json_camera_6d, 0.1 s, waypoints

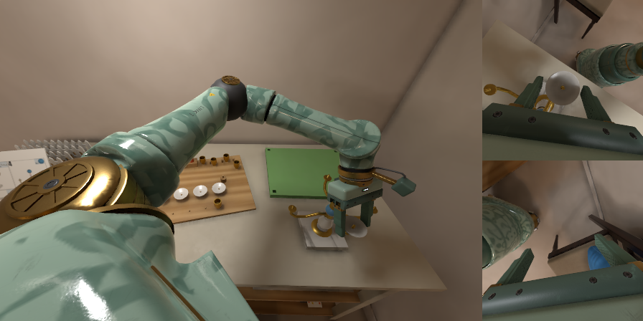R 441 621 228, 0 75 66, 97 17 -19, 110. L 272 158 426, 14 95 28, -94 21 -26, 68. Base. Head 50 41. Camera 1390, 0 -75 -66
{"right": {"position": [0.441, 0.621, 0.228], "rotation": [0.254, -0.637, 0.728, 0.967, 0.166, -0.192], "gripper": 0.110}, "left": {"position": [0.272, 0.158, 0.426], "rotation": [0.305, 0.230, -0.924, -0.942, 0.214, -0.257], "gripper": 0.068}, "base": [0.000, 0.000, 0.000], "head": [0.874, 0.717]}

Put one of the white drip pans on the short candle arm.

{"right": {"position": [0.441, 0.621, 0.228], "rotation": [0.263, -0.636, 0.726, 0.965, 0.169, -0.201], "gripper": 0.110}, "left": {"position": [0.272, 0.158, 0.425], "rotation": [0.301, 0.240, -0.923, -0.945, 0.208, -0.254], "gripper": 0.074}, "base": [0.000, 0.000, 0.000], "head": [0.870, 0.717]}
